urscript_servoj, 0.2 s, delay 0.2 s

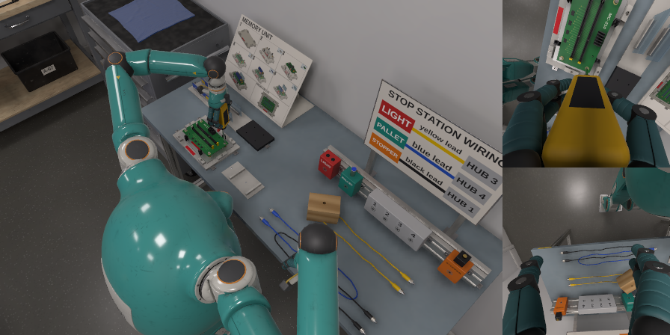R joints 94 126 -45 143 138 -100 -42, 169 -330 292, 1 0 -100, 0 100 0, 126, tips 0 -75 146, 12 74 147, -12 74 147. L joints 95 95 -81 117 -74 85 64, 376 349 170, -1 -1 -100, 92 38 -1, 35, tips 0 27 145, 12 -26 146, -12 -26 146. Torso joints 483. Base. Camera -109 -533 1206, 34 50 -80, 79 -61 -4
servoj([1.6404, 2.1969, -0.7922, 2.4950, 2.4009, -1.7407, -0.7355]) # right
rq_move(0) # right
set_thumb([0.000, -0.075, 0.146]) # right
set_index([0.012, 0.074, 0.147]) # right
set_middle([-0.012, 0.074, 0.147]) # right
servoj([1.6508, 1.6537, -1.4103, 2.0398, -1.2974, 1.4794, 1.1191]) # left
rq_move(183) # left
set_thumb([0.000, 0.027, 0.145]) # left
set_index([0.012, -0.026, 0.146]) # left
set_middle([-0.012, -0.026, 0.146]) # left
set_torso([0.483])
set_base([0.000, 0.000, 0.0000])

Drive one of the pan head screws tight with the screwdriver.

servoj([1.6402, 2.1928, -0.7892, 2.4941, 2.4015, -1.7419, -0.7314]) # right
servoj([1.6428, 1.6548, -1.4150, 2.0439, -1.3059, 1.4693, 1.1196]) # left
rq_move(214) # left
set_thumb([0.000, -0.005, 0.131]) # left
set_index([0.012, -0.001, 0.137]) # left
set_middle([-0.012, -0.001, 0.137]) # left
